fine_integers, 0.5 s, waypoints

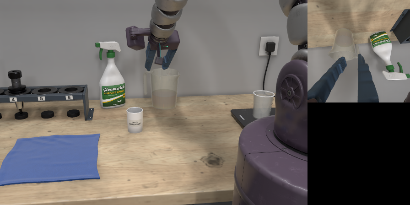R 784 211 188, 70 10 -71, -14 99 0, 47. Camera -405 329 487, 93 -10 -35, -11 -99 0
78388,21095,18780,-1626,23558,659,4651

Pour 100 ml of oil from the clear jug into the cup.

82993,21214,14833,-1619,23554,659,4651
